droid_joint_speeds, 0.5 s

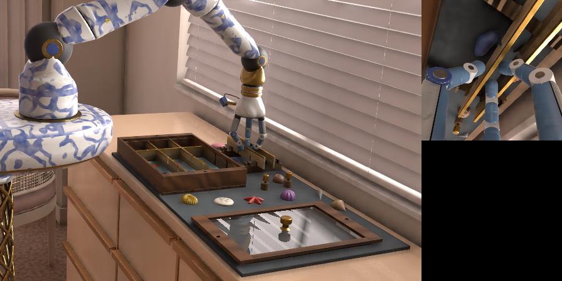R joints 4 58 7 74 -9 49 6, 630 0 62, 0 0 -100, 100 -1 0, 21, tips 0 -19 146, 16 9 147, -16 9 146. Torso joints 540. Base. Camera -344 -1636 614, 45 85 -27, 89 -44 7

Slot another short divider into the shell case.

[0.00, 0.00, 0.00, 0.00, 0.00, 0.00, 0.00, 0.94, 0.000, 0.014, 0.000, -0.014, -0.009, 0.000, 0.012, -0.007, 0.000, 0.000, 0.000, 0.000, 0.000]
